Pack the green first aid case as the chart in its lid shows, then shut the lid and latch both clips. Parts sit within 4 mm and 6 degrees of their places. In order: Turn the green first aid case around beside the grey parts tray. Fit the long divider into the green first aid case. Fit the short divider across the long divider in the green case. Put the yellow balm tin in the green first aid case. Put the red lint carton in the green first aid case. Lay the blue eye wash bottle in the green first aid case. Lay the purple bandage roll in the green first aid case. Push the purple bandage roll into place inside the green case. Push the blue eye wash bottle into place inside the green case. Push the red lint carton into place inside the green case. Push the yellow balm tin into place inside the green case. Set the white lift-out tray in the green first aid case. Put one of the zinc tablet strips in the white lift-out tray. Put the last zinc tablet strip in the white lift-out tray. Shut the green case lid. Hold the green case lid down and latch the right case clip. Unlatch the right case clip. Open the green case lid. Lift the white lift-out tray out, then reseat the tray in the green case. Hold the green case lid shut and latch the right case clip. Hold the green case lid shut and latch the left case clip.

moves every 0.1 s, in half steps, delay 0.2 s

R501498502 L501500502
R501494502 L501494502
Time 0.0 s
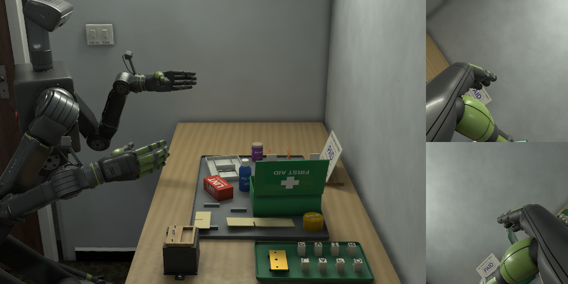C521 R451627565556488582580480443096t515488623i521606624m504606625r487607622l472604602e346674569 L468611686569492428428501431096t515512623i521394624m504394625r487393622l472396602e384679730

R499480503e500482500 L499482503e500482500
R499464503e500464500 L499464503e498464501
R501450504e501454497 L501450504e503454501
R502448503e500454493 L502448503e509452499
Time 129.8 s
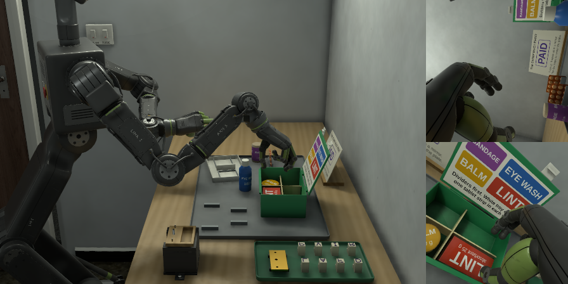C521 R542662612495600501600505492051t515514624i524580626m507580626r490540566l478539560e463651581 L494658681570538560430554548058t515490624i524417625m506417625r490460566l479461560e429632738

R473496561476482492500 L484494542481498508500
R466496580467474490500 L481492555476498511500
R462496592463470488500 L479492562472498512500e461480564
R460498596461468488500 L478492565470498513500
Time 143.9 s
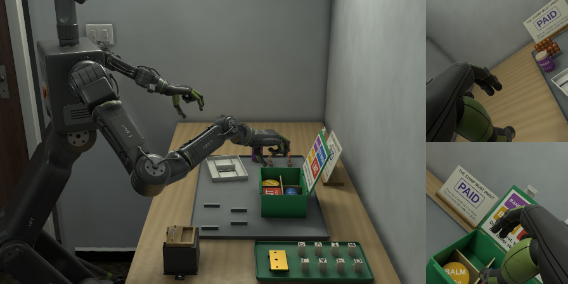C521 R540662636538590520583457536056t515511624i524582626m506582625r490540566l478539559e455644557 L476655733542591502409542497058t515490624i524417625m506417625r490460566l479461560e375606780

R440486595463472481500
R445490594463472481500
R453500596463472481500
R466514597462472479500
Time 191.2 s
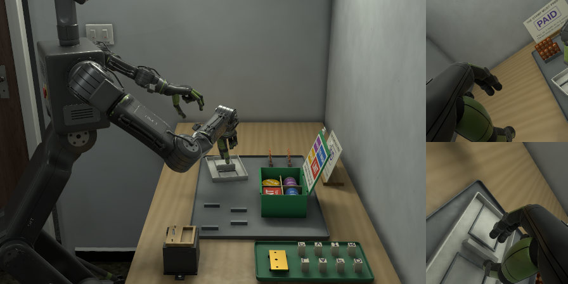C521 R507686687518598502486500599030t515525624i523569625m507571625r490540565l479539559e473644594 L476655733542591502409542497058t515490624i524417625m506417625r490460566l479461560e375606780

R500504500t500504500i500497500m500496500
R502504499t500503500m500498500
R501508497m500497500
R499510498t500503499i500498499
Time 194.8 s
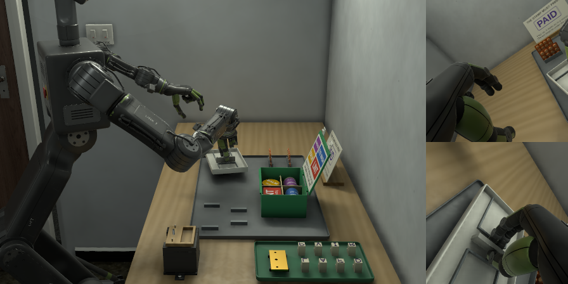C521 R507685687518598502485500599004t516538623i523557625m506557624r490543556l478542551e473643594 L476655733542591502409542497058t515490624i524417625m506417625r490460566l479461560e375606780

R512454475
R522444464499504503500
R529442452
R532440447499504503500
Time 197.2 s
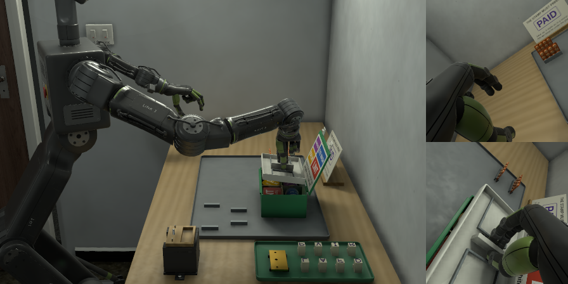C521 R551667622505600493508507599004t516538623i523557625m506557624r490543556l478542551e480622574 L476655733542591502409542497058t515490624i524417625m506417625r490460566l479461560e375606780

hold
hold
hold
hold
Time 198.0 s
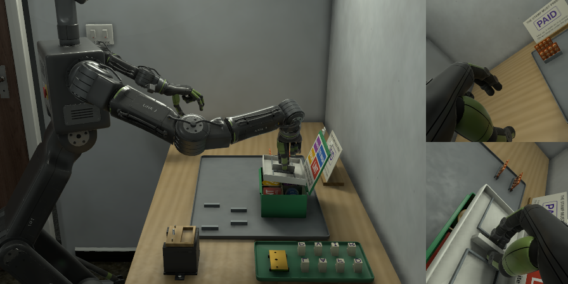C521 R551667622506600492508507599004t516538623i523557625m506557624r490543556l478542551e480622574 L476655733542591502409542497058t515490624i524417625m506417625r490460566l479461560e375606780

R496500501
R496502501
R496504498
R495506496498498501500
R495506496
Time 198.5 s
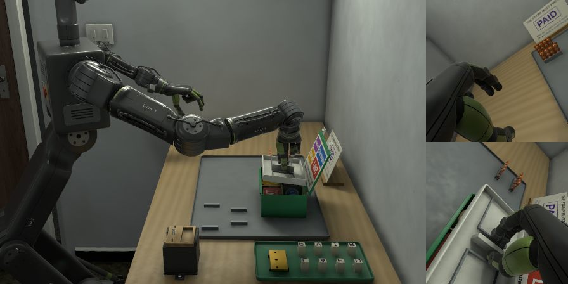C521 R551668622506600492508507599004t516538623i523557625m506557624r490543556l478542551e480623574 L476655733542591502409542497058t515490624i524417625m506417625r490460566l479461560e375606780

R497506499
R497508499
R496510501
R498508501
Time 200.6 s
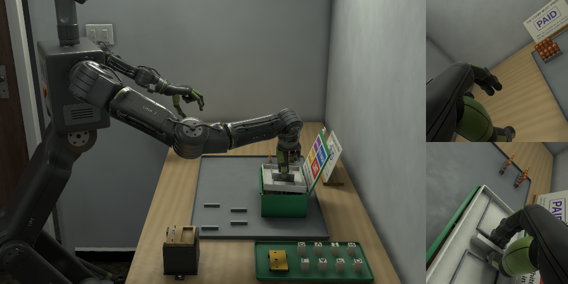C521 R551675622508599492508507599004t516538623i523557625m506557624r490543556l478542551e479626573 L476655733542591502409542497058t515490624i524417625m506417625r490460566l479461560e375606780

R494506499503500491500
R495506496503498491500
R496506498504498492500
R497508499504500495500
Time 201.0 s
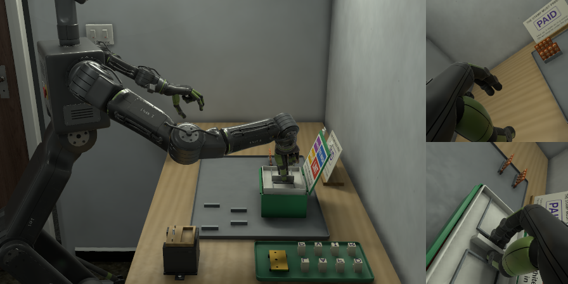C521 R551677622515599495508504600004t516538623i523557625m506557624r490543556l478542551e476629570 L476655733542591502409542497058t515490624i524417625m506417625r490460566l479461560e375606780

R497508499
R497510499
R497510499
R497508499
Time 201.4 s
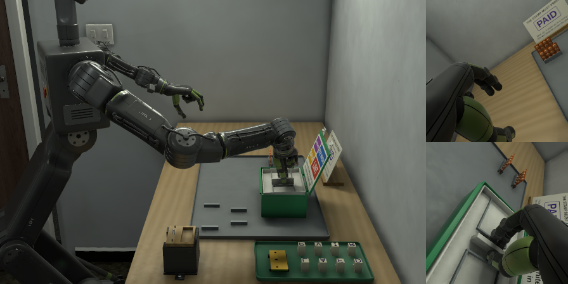C521 R551679621517598497508501600004t516538623i523557625m506557624r490543556l478542551e475630569 L476655733542591502409542497058t515490624i524417625m506417625r490460566l479461560e375606780

R497506499
R496504501
hold
hold
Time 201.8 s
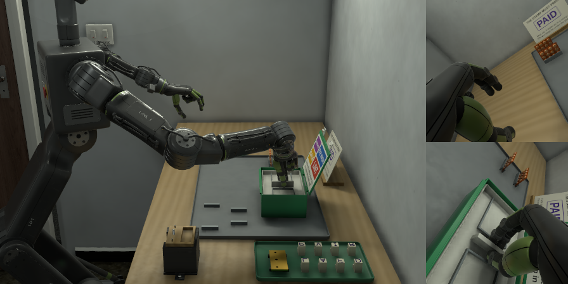C521 R551681621517598498507501600004t516538623i523557625m506557624r490543556l478542551e474631570 L476655733542591502409542497058t515490624i524417625m506417625r490460566l479461560e375606780

hold
Rt501510497
Rt501505498i500498499m500498499
Rt500499500i500501500m500501500
Rt500497500i500503500m500503500
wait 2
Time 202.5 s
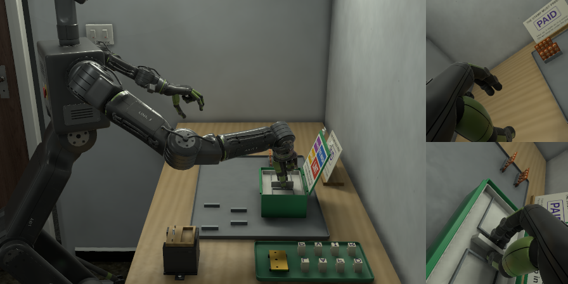C521 R550681621517598498507501600007t515537623i523558625m506558624r490543556l478542551e474631570 L476655733542591502409542497058t515490624i524417625m506417625r490460566l479461560e375606780

hold
Ri500502501
Rt500499500
R500496500t500498500i500503501
R500492500
R497478499
R497460499i500502500
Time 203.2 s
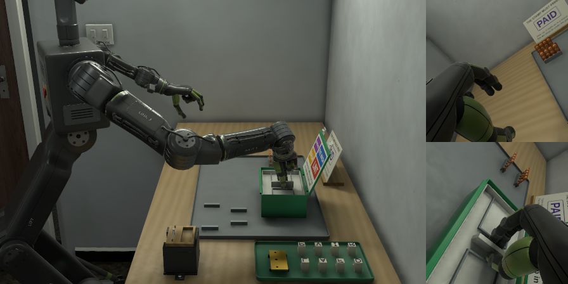C521 R551681621517598497507501600009t515535623i523559625m506560624r490543556l478542551e474631570 L476655733542591502409542497058t515490624i524417625m506417625r490460566l479461560e375606780

R498448501t500499501r500500503l500499503
R499444498t500499501i501500500m500501501r500499504e508476490
R499450498t500498501i501500500r500498507l501498506
R498464501l500499503
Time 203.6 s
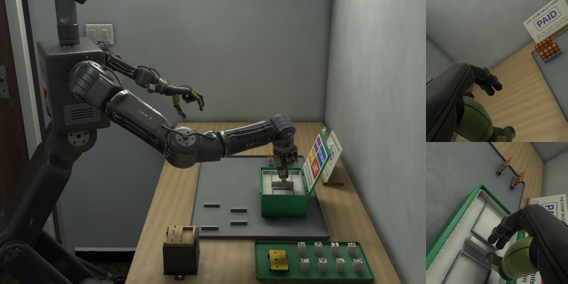C521 R550673621517598497507501600012t515534624i523562626m506560624r490542557l478541552e475627567 L476655733542591502409542497058t515490624i524417625m506417625r490460566l479461560e375606780

R498478501m500501500r500500504l500500503
Rr500500502l500500502
R497496499r500500502
Rr500500502
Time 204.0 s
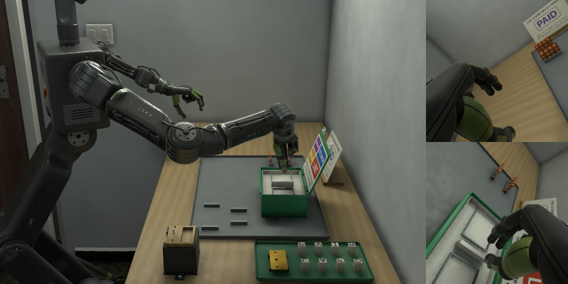C521 R551666621517598497508501600014t515532624i524561626m506561625r490541563l478540557e476625567 L476655733542591502409542497058t515490624i524417625m506417625r490460566l479461560e375606780

Rr500500502l501500501
B503505506
Rr500499501 B509516521
Rl500499501 B516529538
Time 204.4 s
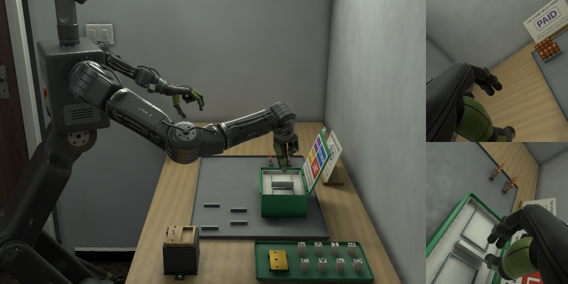C521 R551667622517598498507501600015t515532624i524561626m506562625r490541566l479540559e476625568 L475655733542591502409542496058t515490624i524417625m506417625r490460566l479461560e375606780

B521538549
B522539549
B518532540
B510518523
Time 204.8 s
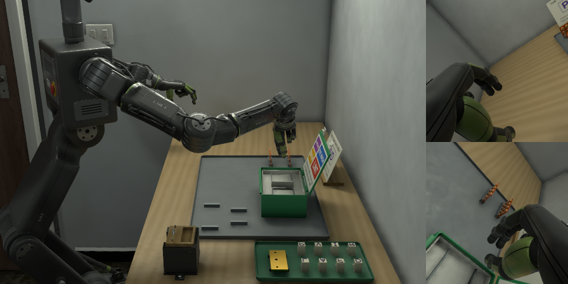C521 R554667662517598500494502600015t515532624i524562626m506562625r490540566l478539559e488625598 L465656763541591507411542484058t515490624i524417625m506417625r490460566l479461560e358606795

hold
hold
hold
hold
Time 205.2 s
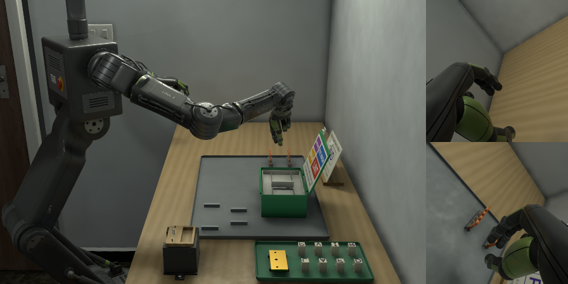C521 R554666673518598500490501600015t515532624i524562626m506562625r490540566l478539559e490625606 L460655769541591509411542481058t515490624i524417625m506417625r490460566l479461560e354606799

hold
hold
hold
hold
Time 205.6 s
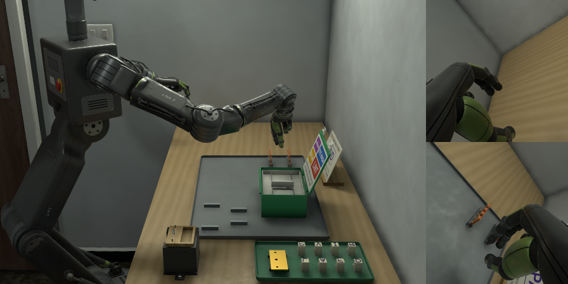C521 R554667674517598500490501599015t515532624i524562626m506562625r490540566l478539559e490625607 L461656771541591509411542481058t515490624i524417625m506417625r490460566l479461560e354606799

hold
R499498498500502500500t500498500i500501500m500501500
R499498503500508500500t500494500i500506500m500505500
R497500507503518501500
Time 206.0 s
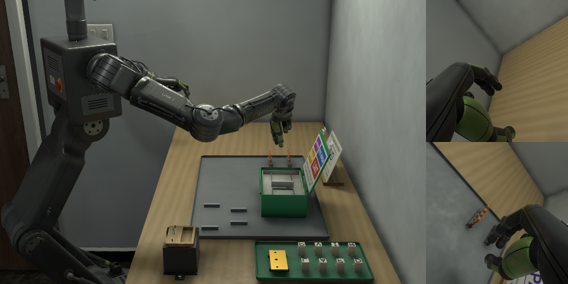C521 R554667673517598500491501600015t515532624i524562626m506562625r490540566l478539559e490625606 L461655770541591509411542481058t515490624i524417625m506417625r490460566l479461560e354606799

R496502508504530502500m500504500
R496502508504540502500
R497502509504548502500
R495504511507552503500
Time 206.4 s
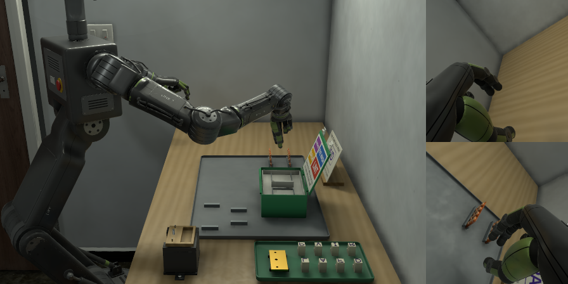C521 R554667675516599499512499599026t515527624i524567626m506567625r490540566l478539559e488627603 L461655770541591509411542481058t515490624i524417625m506417625r490460566l479461560e354606799

R494504513507554503500
R496504512507554503500
R497502514506554501500
R497502514505554504500
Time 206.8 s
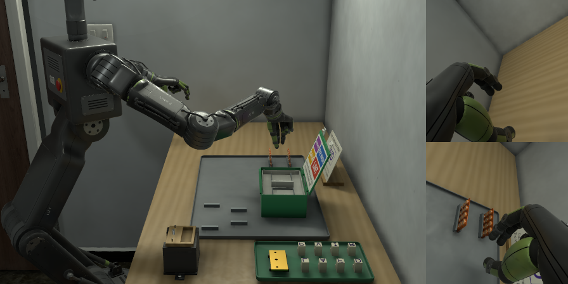C521 R553669677513599498549495587026t515526624i524567626m506567625r490540566l478539559e486629600 L461655770541591509411542481058t515490624i524417625m506417625r490460566l479461560e354606799

R495504515505554504500
R495506518507554503500
R494510523506554501500
R492514532506554501500
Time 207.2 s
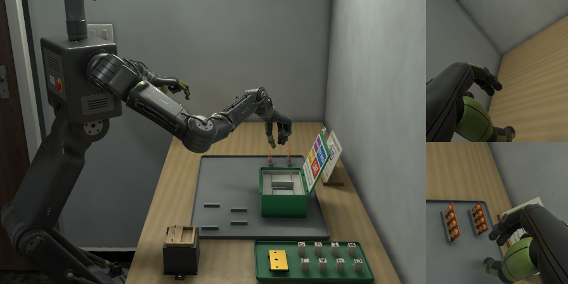C521 R552670681510599498579494561026t515526624i524567626m506567625r490540566l478539559e485634604 L461655770541591509411542481058t515490624i524417625m506417625r490460566l479461560e354606799

R488520544505554504500
R488522551505554504500
R488520551504550502500
R490518547506546501500
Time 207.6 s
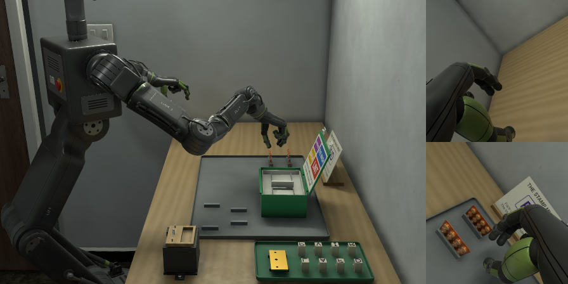C521 R550674690507600498597494525026t515526624i524567626m506567625r490540566l478539559e484640618 L461655770541591509411542481058t515490624i524417625m506417625r490460566l479461560e354606799

R492514534504536502500
R493510522503524501500
R497504509502512499500
R498500501500504500500
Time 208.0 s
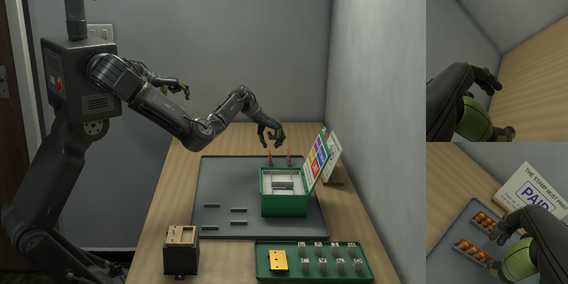C521 R548677698505600500600495498026t515526624i524567626m506567625r490540566l478539559e482643631 L461655770541591509411542481058t515490624i524417625m506417625r490460566l479461560e354606799

hold
hold
R499508498
R500518500
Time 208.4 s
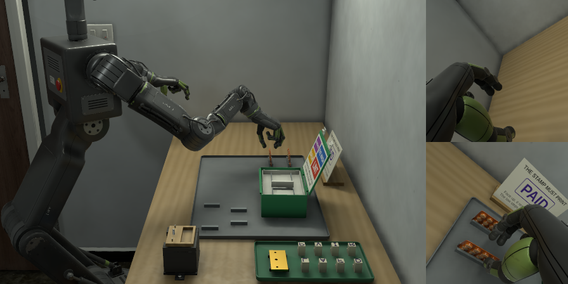C521 R548678698505600500600495496026t515526624i524567626m506567625r490540566l478539559e482643632 L461655770541591509411542481058t515490624i524417625m506417625r490460566l479461560e354606799

R500530500499498498500
R502536499501498497500
R502532499
R500524500
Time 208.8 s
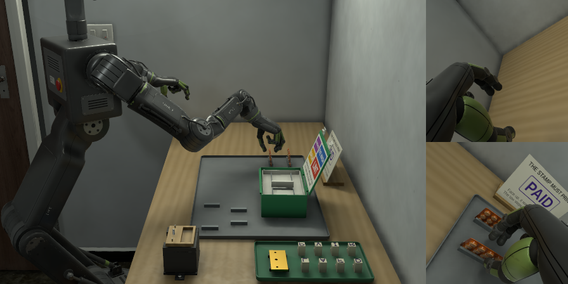C521 R549684699506600500600494497026t515526624i524567626m506567625r490540566l478539559e481645633 L461655770541591509411542481058t515490624i524417625m506417625r490460566l479461560e354606799

R500512500499500498500
R499502498
hold
hold
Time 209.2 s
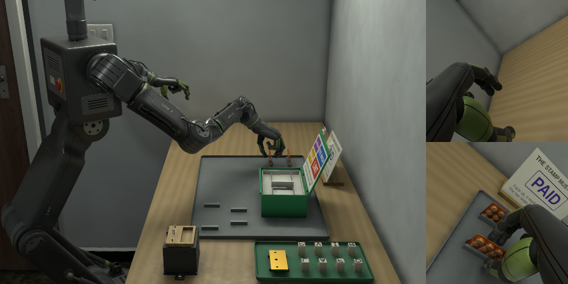C521 R549687699507600499600493497026t515526624i524567626m506567625r490540566l478539559e480645633 L461655770541591509411542481058t515490624i524417625m506417625r490460566l479461560e354606799

hold
hold
R501498497
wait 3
Rt500505500i500494500m500496500
hold
Ri500494500m500495500
Rt500504500i500494500m500495500
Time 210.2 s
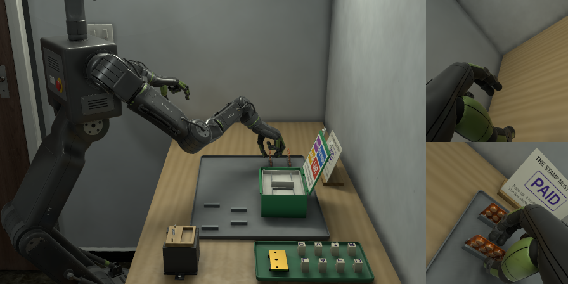C521 R549687699507600499600493497022t515528624i524565626m506565625r490540566l478539559e480645633 L461655770541591509411542481058t515490624i524417625m506417625r490460566l479461560e354606799

Rt500503500i500494500m500495500
Rt500503500i500494500m500495500
Rt500504500i500494499m500495500
Rt500504500i500494499m500495500
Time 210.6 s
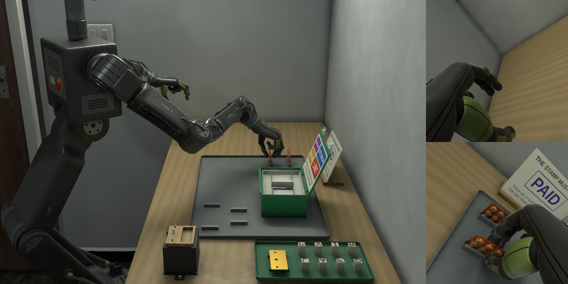C521 R549687699507600499600493497010t515533624i524558626m506559625r490540566l478539559e480645633 L461655770541591509411542481058t515490624i524417625m506417625r490460566l479461560e354606799

Rt500504500i500495500m500495500
Rt500499500i499500500m500495500
Rt500503499i499498499m500499499
Rt501508497i498497498m500499498r500500497l501501498
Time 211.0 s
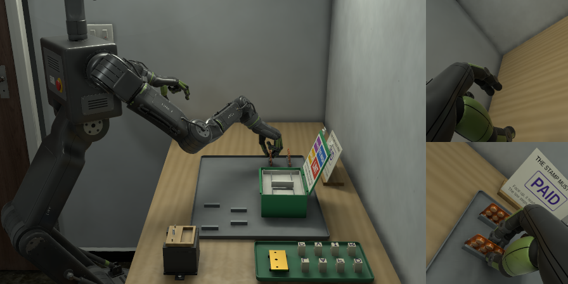C521 R549687699507600499600493497003t515535625i525553626m506554626r490540566l478539559e480645633 L461655770541591509411542481058t515490624i524417625m506417625r490460566l479461560e354606799

Rt501509497
Ri499496499m500498499r500500497l501501497
Rt500507498r500500497
Rr500500497l500500498
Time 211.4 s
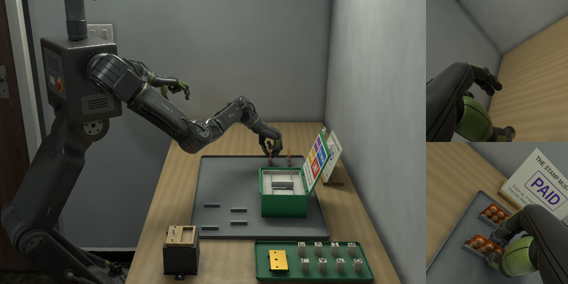C521 R549687699507600499600493497002t515537624i523553626m506554625r490540564l479540558e480645633 L461655770541591509411542481058t515490624i524417625m506417625r490460566l479461560e354606799

Ri499495498r500500497l500500498
R499494498
R499488498r500501497l500501498
R499480496
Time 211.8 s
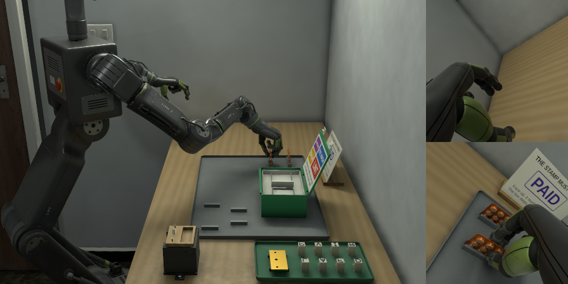C521 R549687699507600499600493497002t515536624i524553626m507554625r490540561l479540555e480645633 L461655770541591509411542481058t515490624i524417625m506417625r490460566l479461560e354606799

R499472496
R500464488501500502500r500501499l500501498e511486488
R500460474501500504500
R500456452500500507500
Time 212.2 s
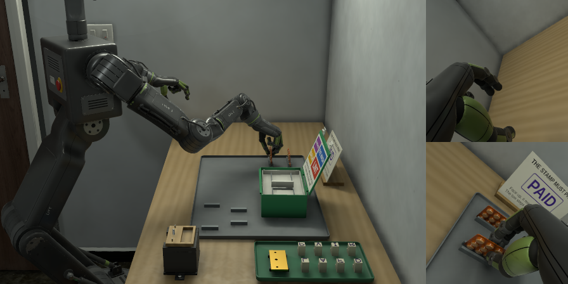C521 R549683699507600500600493497002t515536624i524553625m507554625r490541559l478541553e482644632 L461655770541591509411542481058t515490624i524417625m506417625r490460566l479461560e354606799

R500454431502502511500m499497499r499501499
R499452415502502513500
R499452407502502513500
R500452409500502514500
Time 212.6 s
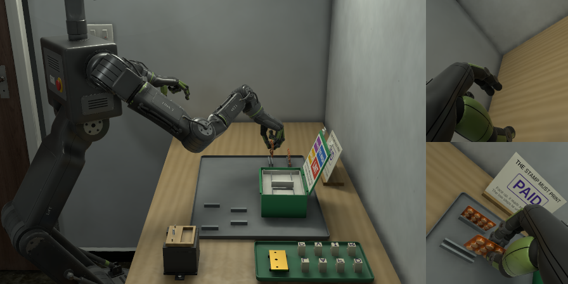C521 R549674687501600500600499495002t515536624i524553625m506554625r490542558l478542552e484641621 L461655770541591509411542481058t515490624i524417625m506417625r490460566l479461560e354606799

R500452409500502514500
R500454409500502514500
R499456407500504514500
R499468412502504513500e499470443
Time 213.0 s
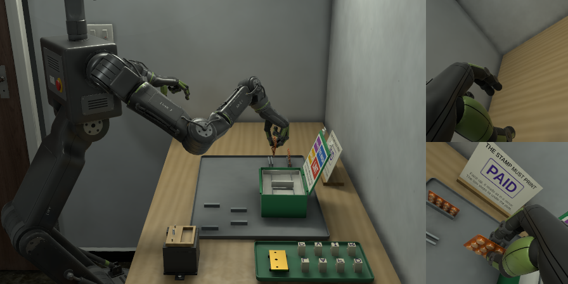C521 R550664667490600501599510494002t515536624i524553625m506554625r490542557l478542552e484636608 L461655770541591509411542481058t515490624i524417625m506417625r490460566l479461560e354606799

R500490413502502513500
R500514416502502513500
R500534423500502512500
R500538438499502510500
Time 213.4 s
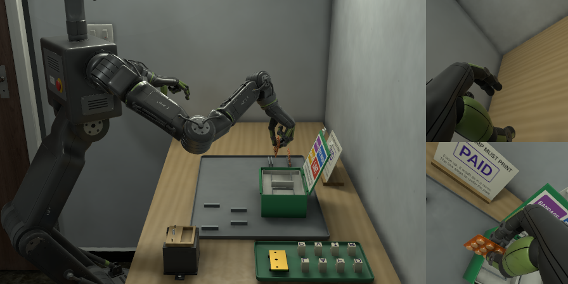C521 R550660648480598502598520492002t515536624i524553625m506554625r490542557l478542552e482631596 L461655770541591509411542481058t515490624i524417625m506417625r490460566l479461560e354606799

R499530455
R497518473499500503500
hold
hold
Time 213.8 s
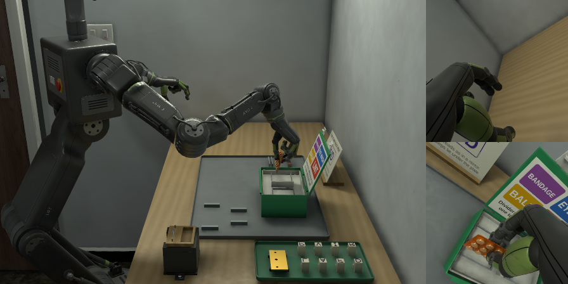C521 R550668636474597502596526491002t515536624i524553625m506554625r490542557l478542552e479631590 L461655770541591509411542481058t515490624i524417625m506417625r490460566l479461560e354606799

hold
R498498501
hold
R497498502
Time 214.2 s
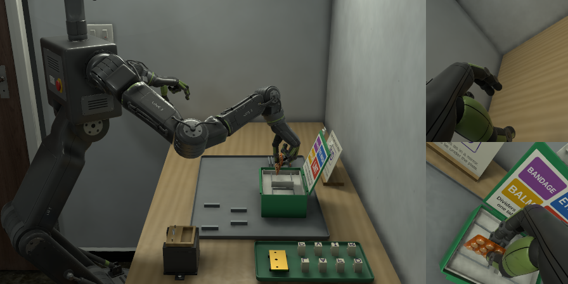C521 R550668635474596502596527491002t515536624i524553625m506554625r490542557l478542552e479631590 L461655770541591509411542481058t515490624i524417625m506417625r490460566l479461560e354606799

hold
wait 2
R496502501499502503500
R493508500
R493514500498502504500
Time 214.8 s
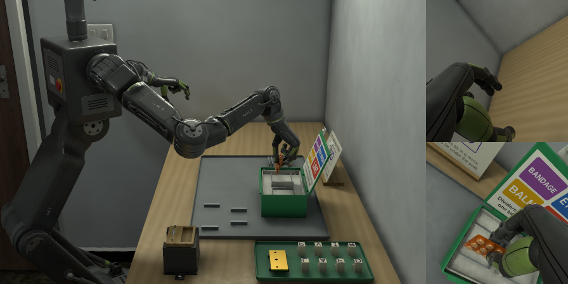C521 R550668635473596502596527491002t515536624i524553625m506554625r490542557l478542552e479631591 L461655770541591509411542481058t515490624i524417625m506417625r490460566l479461560e354606799

R492516498498502504500
R494512499
R496508498
R497502499
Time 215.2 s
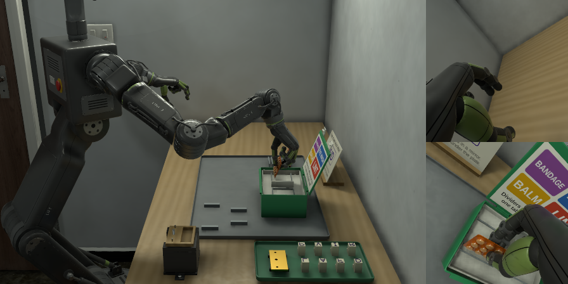C521 R548672635471596501595529489002t515536624i524553625m506554625r490542557l478542552e479632591 L461655770541591509411542481058t515490624i524417625m506417625r490460566l479461560e354606799

Rt501506499
hold
hold
hold
